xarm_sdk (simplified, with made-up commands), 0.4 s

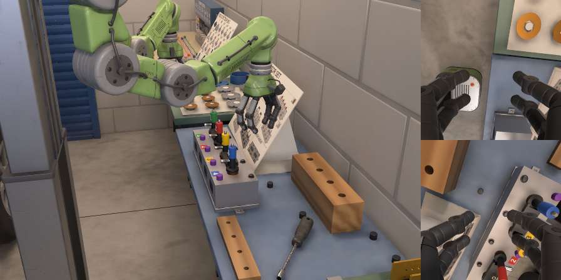R 473 44 201, -1 -1 -100, -90 -43 1, 42, tips 18 -29 147, 18 29 146, -18 37 146, -18 -38 147. L 280 542 199, 0 0 -100, 100 9 0, 55, tips 18 36 147, 18 -36 146, -18 -36 147, -18 37 146. Base. Camera 131 -1096 682, 16 90 -41, 98 -18 -2
right.set_servo_cartesian([473.1, 44.4, 201.3, 179.5, -0.1, -64.6])
right.set_gripper_position(280)
right.move_thumb(18.1, -28.5, 146.9)
right.move_index(18.4, 29.0, 146.5)
right.move_middle(-18.4, 36.7, 146.5)
right.move_ring(-18.4, -37.8, 146.5)
left.set_servo_cartesian([280.0, 542.5, 198.7, 179.8, 0.2, 95.0])
left.set_gripper_position(374)
left.move_thumb(18.3, 35.8, 146.7)
left.move_index(18.4, -35.6, 146.5)
left.move_middle(-18.4, -36.2, 146.7)
left.move_ring(-18.4, 36.5, 146.5)
base.move(0.0, 0.0, 0.0)

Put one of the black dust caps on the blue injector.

right.set_servo_cartesian([493.8, 41.8, 168.4, 180.1, 0.0, -49.2])
right.set_gripper_position(277)
right.move_thumb(18.1, -29.5, 146.9)
right.move_index(18.4, 27.9, 147.2)
right.move_middle(-18.4, 29.9, 146.3)
right.move_ring(-18.4, -30.5, 146.3)
left.set_servo_cartesian([280.4, 542.6, 198.4, 179.8, 0.2, 95.0])
left.set_gripper_position(372)
left.move_thumb(18.3, 35.8, 146.0)
left.move_index(18.4, -35.7, 146.4)
left.move_middle(-18.4, -35.9, 146.7)
left.move_ring(-18.4, 36.2, 146.7)
